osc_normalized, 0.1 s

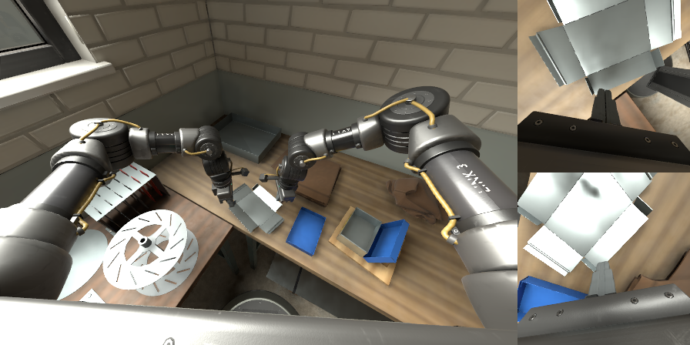R 523 -59 818, 11 13 -98, 97 20 14, 0. L 487 133 818, -11 -14 -98, -97 -20 14, 0. Base. Head 3 49. Camera 128 4 1421, 66 3 -75, 5 -100 0

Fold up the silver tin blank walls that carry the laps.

[0.089, 0.028, -0.024, -0.010, -0.031, 0.225, 1.00, -0.094, -0.026, -0.026, 0.012, 0.030, 0.216, 1.00, 0.000, 0.000, 0.000, 0.000, 0.000]
